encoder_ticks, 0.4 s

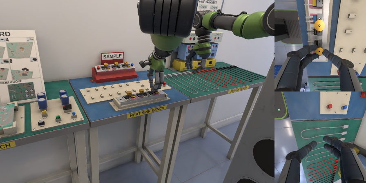R joints 4 -6 96 -7 -110 -9, 433 -264 119, 34 -4 -94, 94 9 33, 17, tips 0 -18 146, 12 16 147, -12 16 147. L joints -42 0 78 -31 -48 -129, 422 -26 57, 0 0 -100, 100 -9 0, 9, tips 0 14 145, 12 -16 147, -12 -9 146. Torso joints 829. Base. Camera -190 427 392, 77 -46 -43, -48 -87 7
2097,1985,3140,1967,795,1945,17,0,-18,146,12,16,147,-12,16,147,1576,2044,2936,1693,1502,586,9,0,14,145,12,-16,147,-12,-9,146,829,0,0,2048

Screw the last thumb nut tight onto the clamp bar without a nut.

2097,2016,3101,2020,780,2025,23,0,-21,146,12,19,147,-12,19,147,1580,2039,2946,1698,1497,579,19,0,20,144,12,-21,146,-12,-17,146,829,0,0,2048
